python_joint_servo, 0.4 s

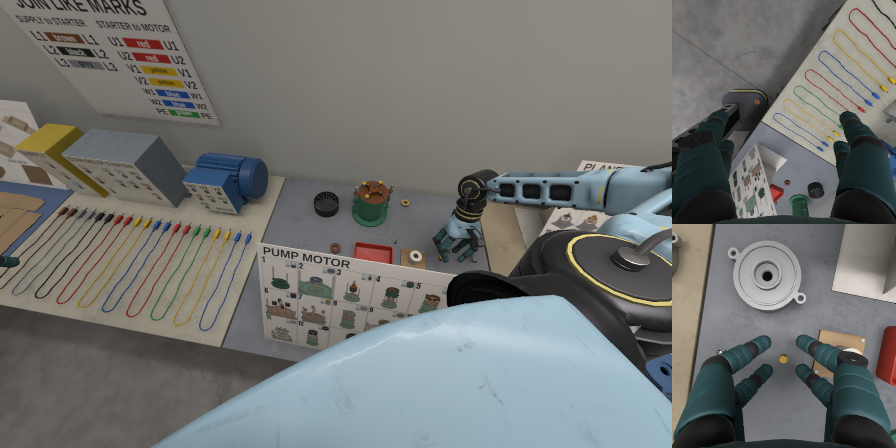R joints 75 96 -115 105 -88 68 120, 230 -458 73, -31 14 -94, 41 91 0, 25, tips 18 -21 131, 19 20 131, -19 21 131, -19 -21 131. L joints 136 82 -123 112 -80 100 29, 399 382 354, 0 0 -100, 100 0 0, 112, tips 19 66 131, 19 -66 131, -19 -66 131, -19 66 131. Torso joints 848. Base. Head -26 57. Camera 115 -31 685, 49 -23 -84, -43 -90 0
right.servo_j([1.316, 1.682, -2.016, 1.841, -1.538, 1.181, 2.100])
right.gripper.move(0.025)
right.move_thumb(0.018, -0.021, 0.131)
right.move_index(0.019, 0.020, 0.131)
right.move_middle(-0.019, 0.021, 0.131)
right.move_ring(-0.019, -0.021, 0.131)
left.servo_j([2.376, 1.437, -2.148, 1.963, -1.394, 1.740, 0.512])
left.gripper.move(0.112)
left.move_thumb(0.019, 0.066, 0.131)
left.move_index(0.019, -0.066, 0.131)
left.move_middle(-0.019, -0.066, 0.131)
left.move_ring(-0.019, 0.066, 0.131)
torso.move(0.848)
base.move(0.000, 0.000, 0.000)
head.move(-0.450, 1.000)

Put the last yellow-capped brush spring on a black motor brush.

right.servo_j([1.305, 1.675, -2.027, 1.824, -1.526, 1.161, 2.108])
head.move(-0.447, 1.000)
